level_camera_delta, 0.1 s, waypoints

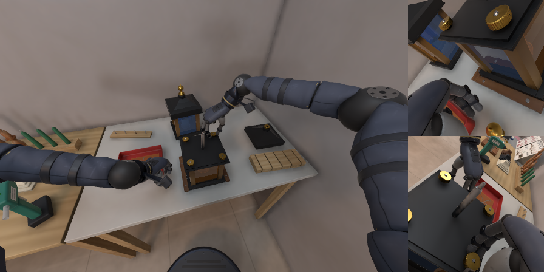R 40 410 429, 1 100 0, -97 1 -23, 20, tips 14 29 124, 23 63 126, 6 64 125, -10 41 57, -22 41 52. L -161 513 279, 0 100 0, -26 0 -97, 40, tips 15 -19 124, 24 -74 125, 6 -74 125, -10 -40 66, -21 -39 60. Base. Head 0 45. Camera 590, 0 70 71, 100 0 0

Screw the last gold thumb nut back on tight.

R499500499501569501485t503510497i499494498m500495498r500502499l501500500 L499499500500500500499t500500500r500501500l500500500 B500500500 E502503
